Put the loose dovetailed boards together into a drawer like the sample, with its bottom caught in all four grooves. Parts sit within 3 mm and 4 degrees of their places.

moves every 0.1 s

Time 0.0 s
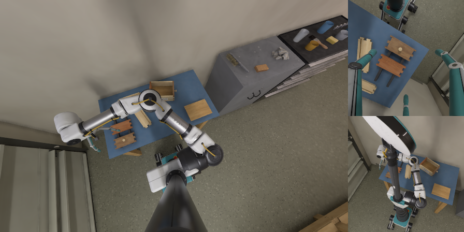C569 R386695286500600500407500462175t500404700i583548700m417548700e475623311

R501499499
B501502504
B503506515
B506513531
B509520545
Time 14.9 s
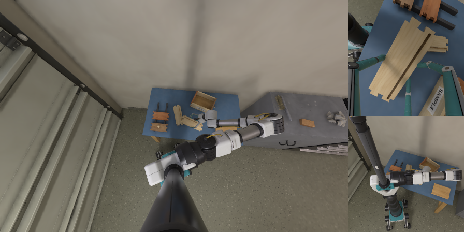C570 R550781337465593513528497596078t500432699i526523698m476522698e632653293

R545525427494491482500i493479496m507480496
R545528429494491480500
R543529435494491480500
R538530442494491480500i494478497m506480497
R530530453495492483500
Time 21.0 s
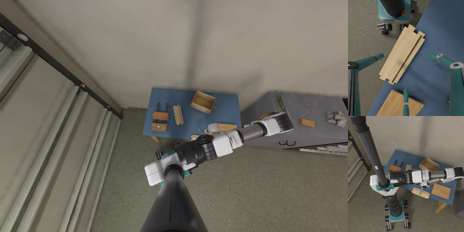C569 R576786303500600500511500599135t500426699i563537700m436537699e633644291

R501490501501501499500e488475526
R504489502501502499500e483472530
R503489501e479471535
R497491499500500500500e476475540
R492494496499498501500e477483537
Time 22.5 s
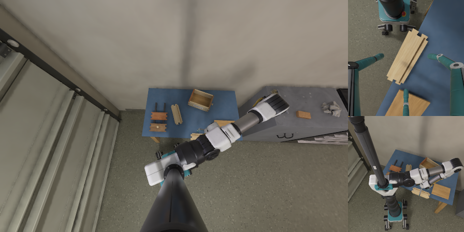C570 R572782301499600499511501599135t500426699i563537700m436537699e619632311

B499537440
B499541432
B499543427
B499542427
B499540429
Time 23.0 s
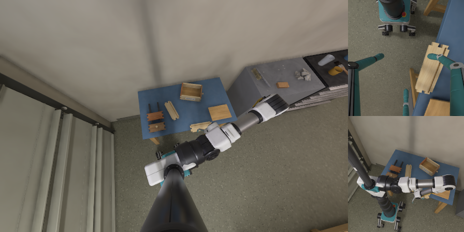C569 R574781302500600500511500599135t500426699i563537700m436537699e622632314

B498537435
B498532445
R501500501 B499525457
B500517471
B500508486
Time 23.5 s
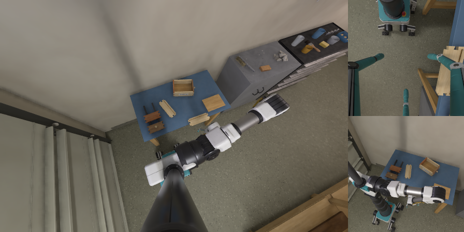C569 R577781304500600500511500599135t500426699i563537700m436537699e625632312

hold
hold
hold
hold
hold
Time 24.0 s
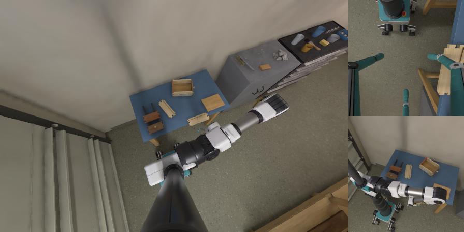C570 R575782303500600500511500599135t500426699i563537700m436537699e622632309

R494498503501502502500 B500500500
R491499510502505504500
R485501522504509509500
R478503533505513512500
R468504546506518516500
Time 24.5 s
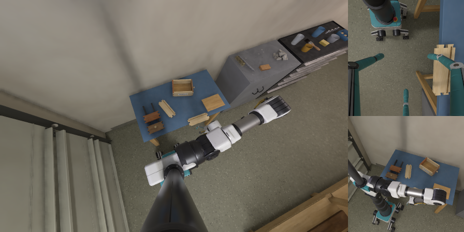C569 R570782311490599504521498598135t500426699i563537700m436537699e624632307

R460505556507522519500
R453505562506523520500
R449506565505523519500
R445505565503522517500
R442505566502521514500
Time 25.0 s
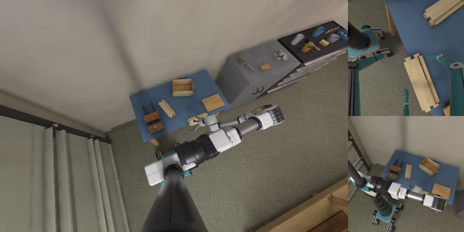C569 R549785336469594517551502586135t500426699i563537700m436537699e628647303

R440505564500519510500
R437504562498517507500
R435504559496515503500
R432503557494513500500
R430503555492511496500
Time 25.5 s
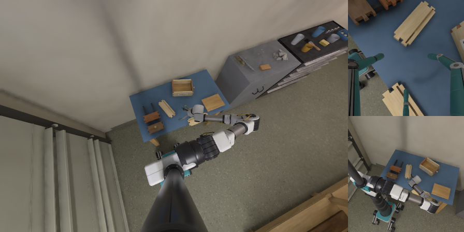C570 R524787362466592520569509572135t500426699i563537700m436537699e623682304

R427503553491509492500
R424502552489508488500e409574553
R422502549489507484500e395556560
R425503545489505482500
R432506539490503482500
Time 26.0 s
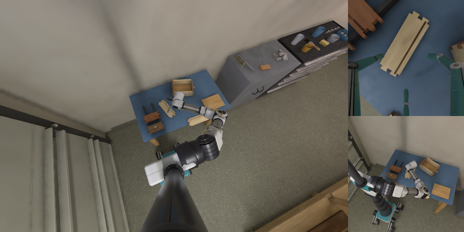C570 R496790382485599507577507563135t500426699i563537700m436537699e588712323

R445509530492502484500
R458511522494501487500
R474512513496501491500
R486511506
R495507501500500498500
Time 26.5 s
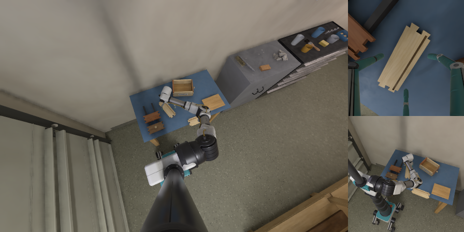C570 R485795389500600499579501562135t500426699i563537700m436537699e559715334

R498503500
hold
hold
hold
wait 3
R501498498
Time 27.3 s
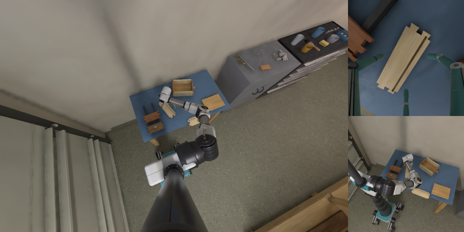C570 R484796389500600500579500562135t500426699i563537700m436537699e558715334

hold
hold
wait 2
R499502499
R500507499
R500515499
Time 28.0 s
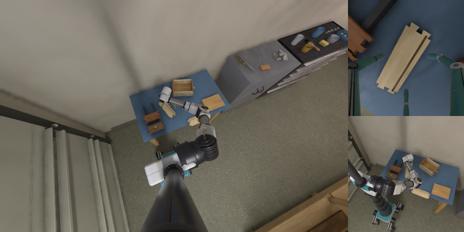C570 R484797389500600500579500562135t500426699i563537700m436537699e558715334

R501520499
R501520499
R501516499
R501510498
hold
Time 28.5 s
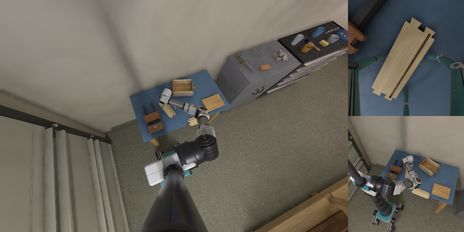C570 R485804389500600500579500562135t500426699i563537700m436537699e556717333

hold
hold
hold
Rt500506500i497498499m504497500
hold
Rt500506500i497497500m504497500
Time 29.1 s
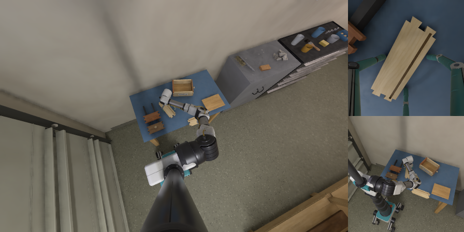C570 R485804389500600500579500562126t500431699i560535699m439535699e557718332

Rt500506500i495497500m505498500
Rt500506500i495497500m505498500
Rt500501500i495497500m505498500
Ri495497500m504497500
Ri495497500m504497500
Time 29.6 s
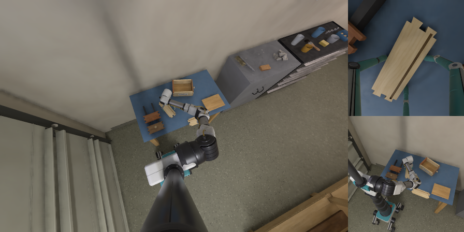C570 R485804389500600500579500562113t500435699i553531699m446531699e557718332

Ri495497500m504497500
Ri499500500m505497500
hold
Ri501500500m505497500
Rt500502500i498498500m502498500
Rt500511501i488492500m511493500
Rt500520500i477486498m521487498
Rt500525499i474483497m527483496
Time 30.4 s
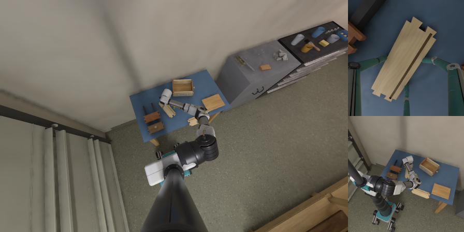C570 R485804389500600500579500562098t500436699i543528699m458528699e557718332

R499497499t500526499i482484498m518483497
R499493499t500529498i487481497m513479497
R501486498500498499500t500528498i491479497m508478497
R505477496499495498500i492478497m507477497e508489508
R511468492497488498500
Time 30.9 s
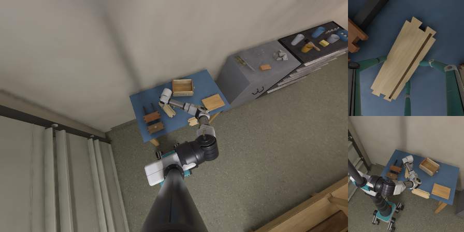C570 R485801388500600500577500563088t500435699i535526699m466526699e558717333

R517462489495479497500i494478497m506478497
R522461486493469498500i495478498m505478498
R525464483492460498500i496478498
R526472482492453499500i497479498m504478498
R523480482492449501500i497479498m503478498
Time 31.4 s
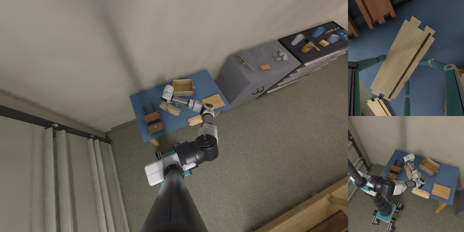C570 R494788383505600493544504590088t500433699i536524699m466524699e567709337

R520488483493447502500
R517494484494447504500
R515498486496446504500e521485501
R513502486497446505500e520487500
R512505487498446505500e519488499
